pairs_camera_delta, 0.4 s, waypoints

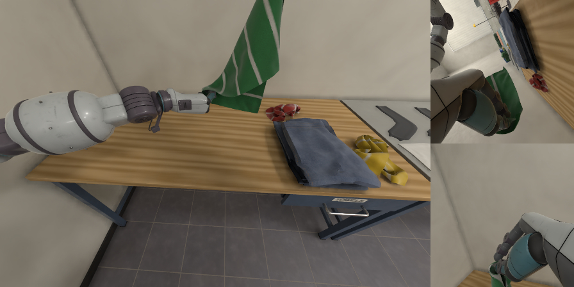R 158 -421 299, -82 28 50, -6 -91 41, 0, tips 21 47 153, 32 63 155, 5 58 153. L -33 -187 559, 34 -56 76, -94 -23 25, 0, tips 21 -48 154, 31 -61 154, 5 -58 153. Base. Head 5 45. Camera 1325, 0 -71 -71

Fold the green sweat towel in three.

R: position x=+9 y=+13 z=+27 rotation rx=-1.6 ry=+0.0 rz=-2.4 grip=+1 thumb thumb_x=+4 thumb_y=+31 thumb_z=-13 index index_x=-3 index_y=-19 index_z=-9 middle middle_x=+2 middle_y=-7 middle_z=-4 | L: position x=-23 y=-11 z=+4 rotation rx=-3.4 ry=+0.8 rz=+1.9 thumb thumb_x=+4 thumb_y=-31 thumb_z=-13 index index_x=-3 index_y=+20 index_z=-9 middle middle_x=+2 middle_y=+8 middle_z=-4
